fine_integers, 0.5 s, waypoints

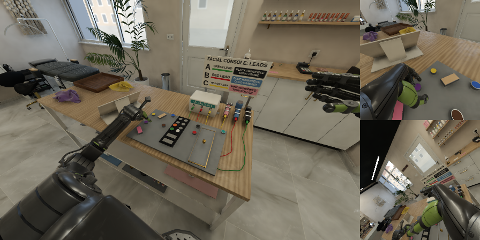R 430 -94 461, -2 99 -10, 99 4 10, 96, tips 15 -12 123, 21 106 124, 4 106 125, -13 107 122, -28 104 102. L 519 536 64, 46 -17 -87, -34 -94 0, 25, tips 15 -19 125, 15 -75 125, 7 -43 74, -9 -40 66, -21 -39 59. Base. Camera 96 44 571, 66 38 -65, 50 -87 0
42957,-9392,46142,-12092,-13760,-12145,9600,1495,-1196,12309,2112,10563,12425,395,10617,12531,-1255,10667,12163,-2815,10435,10223,51948,53555,6384,29100,-5177,7702,2464,1502,-1922,12458,1530,-7459,12540,656,-4312,7396,-949,-4039,6554,-2137,-3932,5945,0,0,0

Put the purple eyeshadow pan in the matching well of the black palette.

42980,-9386,46145,-12084,-13756,-12157,9600,1493,-1193,12310,2112,10562,12425,393,10616,12531,-1256,10666,12164,-2815,10434,10224,50966,56012,4928,29174,-4922,7712,2491,1513,-1897,12459,1532,-7464,12538,655,-4319,7364,-948,-4038,6564,-2123,-3934,5954,-7,-11,0
